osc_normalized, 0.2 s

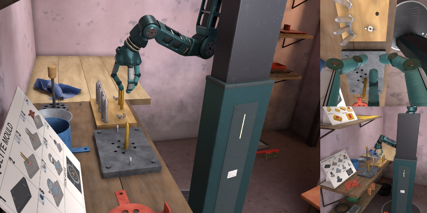R 99 350 171, -1 0 -100, -63 -77 0, 26, tips 0 -21 152, 19 11 152, -18 11 152. Base. Camera -863 740 539, 80 -45 -39, -46 -89 8

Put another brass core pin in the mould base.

[0.282, -0.089, -0.071, 0.000, 0.000, 0.000, 0.65, 0.000, 0.000, 0.000, 0.000, 0.000, 0.000, 0.000, 0.000, 0.000, 0.000, 0.000, 0.000]
